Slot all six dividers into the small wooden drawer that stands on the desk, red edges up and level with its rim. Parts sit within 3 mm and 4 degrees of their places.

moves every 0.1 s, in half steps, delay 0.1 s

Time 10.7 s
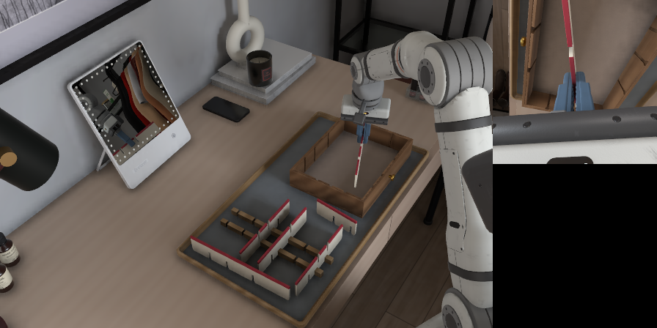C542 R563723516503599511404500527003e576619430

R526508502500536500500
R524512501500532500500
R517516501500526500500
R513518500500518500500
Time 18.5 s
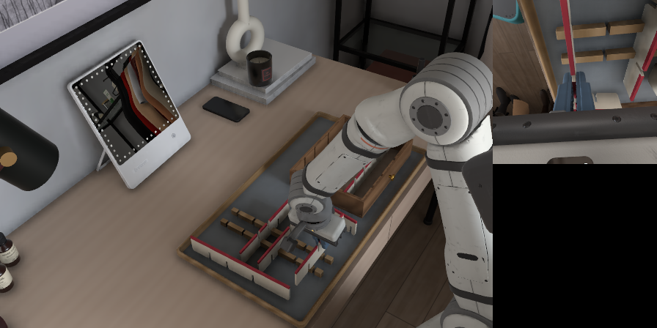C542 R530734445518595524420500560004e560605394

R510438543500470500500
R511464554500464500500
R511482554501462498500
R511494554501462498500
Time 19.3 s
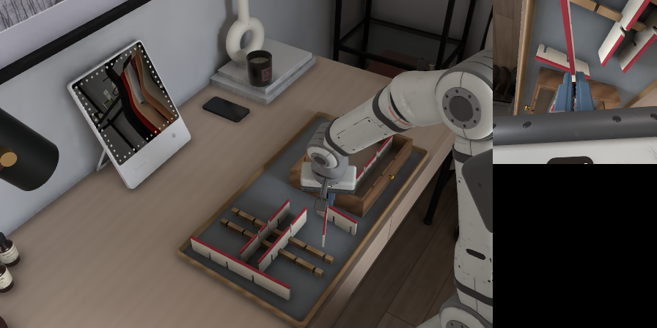C542 R535723465504596529401500516003e571603392

R510498553501462498500
R510498553500462500500
R513500553500462500500
R513500553500462500500
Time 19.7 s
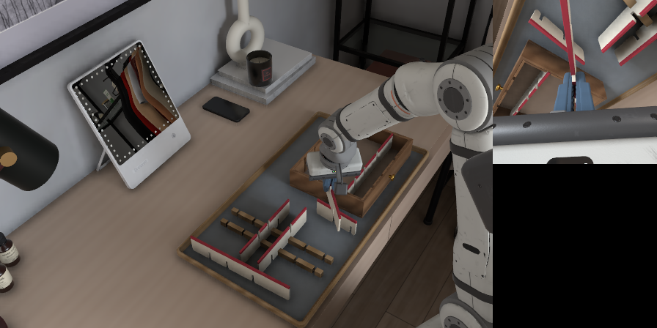C542 R537723476496595530401499488003e572604397

R510500553500460500500
R511500551500460500500
R511500551503460500500
R511498551503462500500
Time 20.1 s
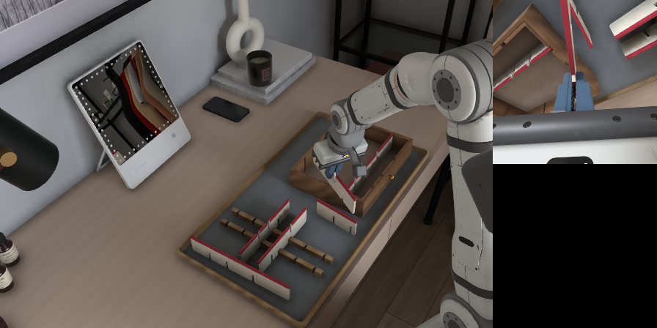C542 R539723487488595527408499461003e572606405

R511498551500462500500
R512502550500462500500
R512504550500462500500
R510506546501464498500
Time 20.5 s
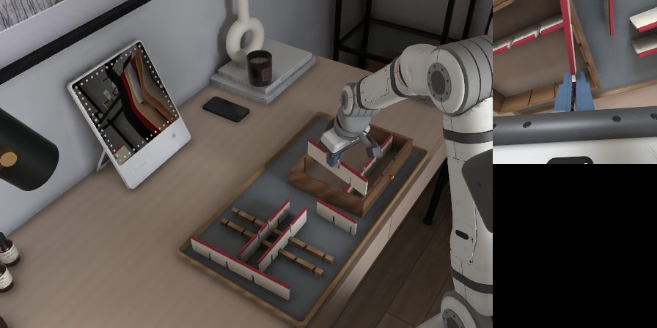C542 R542723498481595523422500437003e573609413

R510510543501468498500
R507514533502474501500
R506516522502482501500
R504510511500490500500
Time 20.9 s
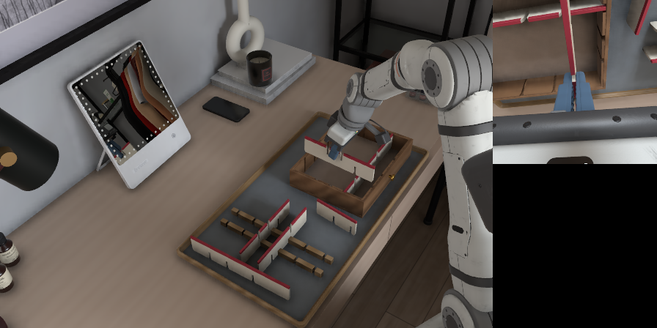C542 R543725506476595519437500422003e574613421

R502504504
hold
hold
R498514499
R500528500
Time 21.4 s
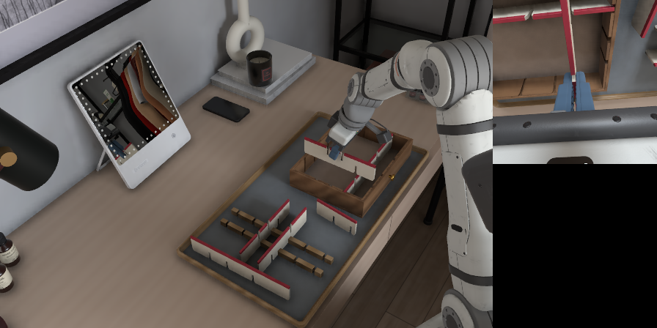C542 R544726507476595518439500421003e574615423

R500536500
R500534500
R500534500
R500536500
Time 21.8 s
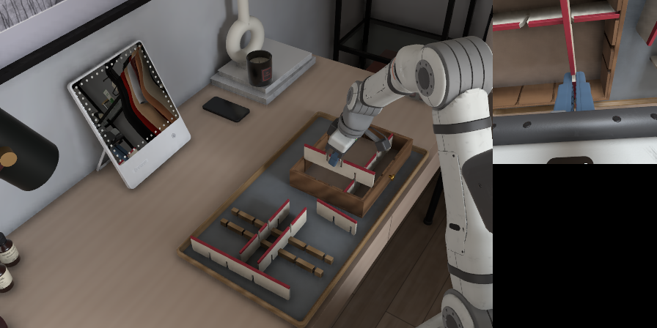C542 R544733507476595518439500421003e573617427

R501538498
R500538500
R500534500
R500526500
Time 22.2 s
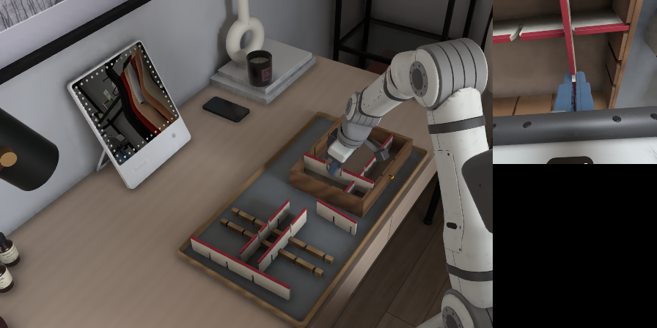C542 R544741507476595518439500421003e572620431

R501512498
R501504498
hold
hold
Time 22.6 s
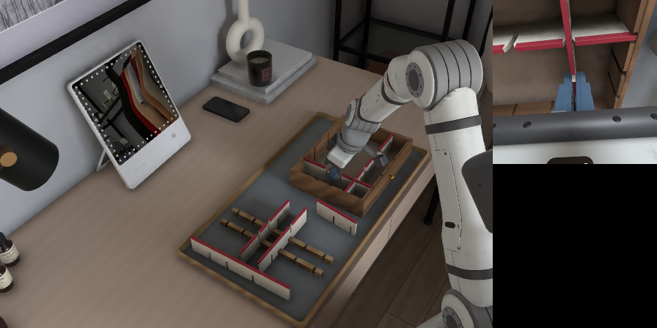C542 R544744507476595518439500421003e572621433

R500500500500500500517
hold
hold
hold
R500500500
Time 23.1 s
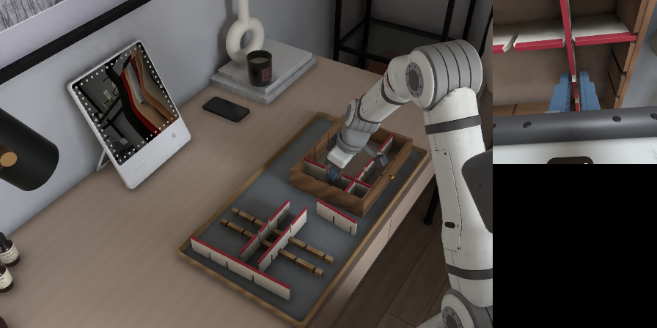C542 R544744507476595518439500421016e572622433

hold
hold
hold
R500474500
R498448499500498500500
